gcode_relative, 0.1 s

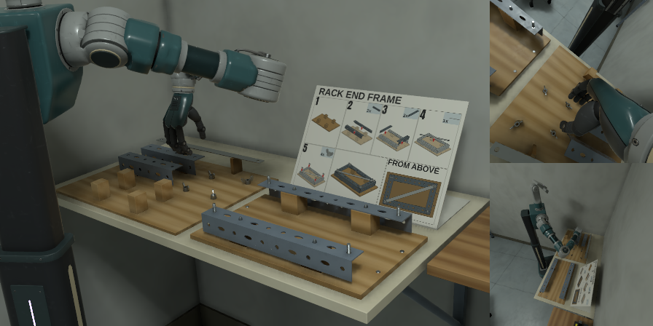R 385 -236 138, 29 -25 -92, -80 46 -38, 51, tips 15 14 125, 21 80 126, 4 80 125, -12 80 122, -28 82 109. Base. Camera -1122 -646 633, 92 17 -34, 15 -99 -7

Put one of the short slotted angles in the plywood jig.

G91 G1 X14.3 Y24.2 Z-1.1 A0.3 B0.8 C0.0 S51.6
